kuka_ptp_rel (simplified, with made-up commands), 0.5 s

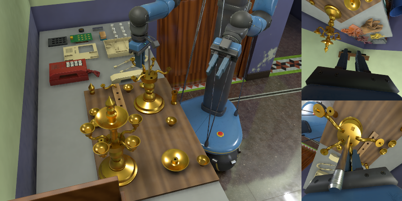R joints -8 26 79 0 -106 95, 580 -145 230, -1 0 -100, 100 6 -1, 10. L joints 0 6 113 0 -58 0, 643 215 365, 86 0 -50, 0 100 0, 26. Torso joints 833. Base. Camera 1438 486 955, -62 -42 -66, -56 83 0

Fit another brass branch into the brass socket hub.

R: PTP_REL {A1 -0.01, A2 -0.10, A3 -2.11, A4 0.02, A5 2.16, A6 -0.47}
R: GRIP(0.0)
L: PTP_REL {A1 -0.02, A2 0.03, A3 -0.06, A4 -0.03, A5 0.01, A6 0.02}
